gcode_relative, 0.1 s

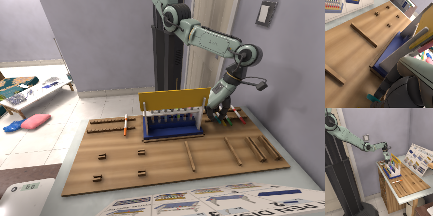R 14 616 57, -26 7 -96, 90 -35 -27, 0, tips 20 44 149, 22 69 150, 8 52 79, -13 50 70. Base. Camera 453 913 489, -39 -68 -62, -86 51 -1

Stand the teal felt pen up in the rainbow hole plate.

G91 G1 X-0.9 Y-2.3 Z0.8 A-0.8 B-0.3 C1.3 S0.0
